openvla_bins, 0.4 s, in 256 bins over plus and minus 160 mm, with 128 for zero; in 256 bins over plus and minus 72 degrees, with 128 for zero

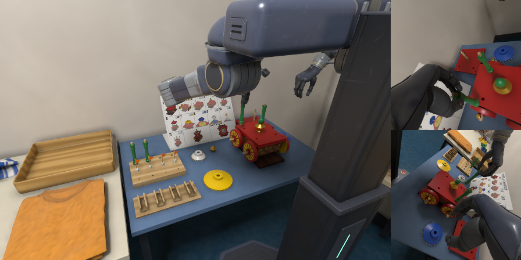R 556 -184 1078, 1 87 49, -93 19 -30, 39, tips 15 20 124, 24 74 126, 7 73 125, -10 41 66, -22 39 59. L 236 -136 1021, 1 87 49, -37 46 -81, 15, tips 15 -33 124, 24 -60 125, 6 -65 125, -10 -43 56, -22 -42 51. Base. Camera 625, -2 -87 -49

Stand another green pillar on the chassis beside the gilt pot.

128 128 128 128 128 128 103 128 128 128 128 128 128 128 128 128 128 128 128 128 128 128 139 137 136 128 129 129 1 128 125 126 127 129 127 128 130 127 128 128 128 128 128 128 128 128 128
